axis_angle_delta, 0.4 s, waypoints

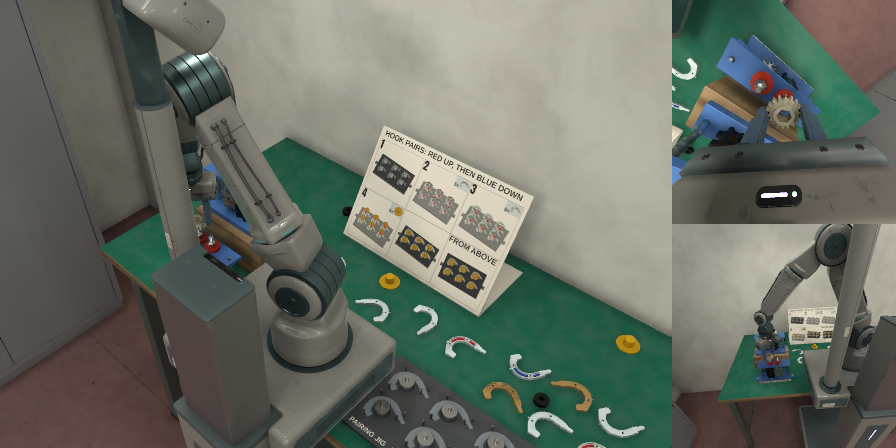R 116 415 1002, 0 0 -100, -71 70 0, 43. Base. Camera -493 -590 1971, 55 52 -66, 68 -74 -1

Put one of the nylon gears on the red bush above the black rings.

position: 0.1 0.0 -3.0; rotation: -0.27 0.96 0.04 0.7; gripper: 3.3
base: 0.0 0.0 0.0
